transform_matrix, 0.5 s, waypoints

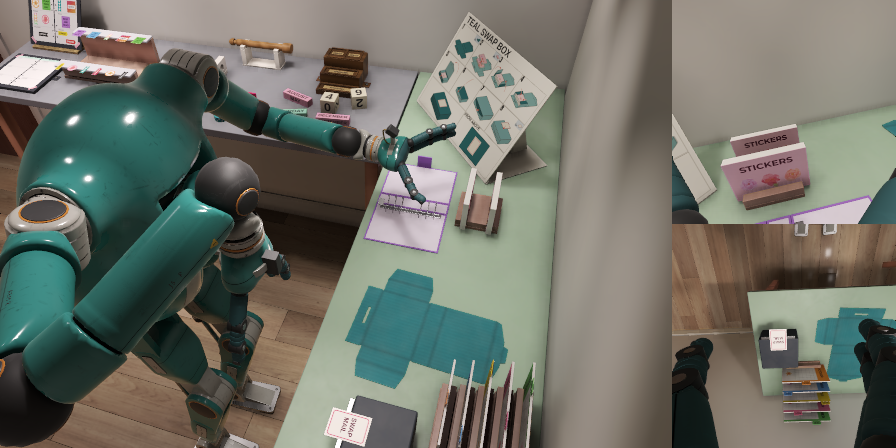R 369 -237 336, 0 0 -100, 0 100 0, 126, tips 0 -75 146, 12 74 147, -12 74 147. L 549 325 173, 99 -14 1, -13 -97 -22, 126, tips 0 101 126, 12 -102 129, -12 -102 129. Base. Camera 640 -627 989, -24 64 -73, 95 30 -5
right matrix: -1.000 -0.001 0.000 0.369 -0.001 1.000 -0.002 -0.237 0.000 -0.002 -1.000 0.336; gripper: 0.126; thumb: 0.000 -0.075 0.146; index: 0.012 0.074 0.147; middle: -0.012 0.074 0.147
left matrix: -0.044 -0.134 0.990 0.549 -0.213 -0.967 -0.140 0.325 0.976 -0.217 0.015 0.173; gripper: 0.126; thumb: 0.000 0.101 0.126; index: 0.012 -0.102 0.129; middle: -0.012 -0.102 0.129
base: 0.000 0.000 0.000

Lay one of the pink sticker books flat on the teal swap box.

left matrix: 0.138 0.003 0.990 0.520 -0.019 -1.000 0.005 0.377 0.990 -0.020 -0.138 0.127; thumb: 0.000 0.102 0.125; index: 0.012 -0.103 0.129; middle: -0.012 -0.103 0.129
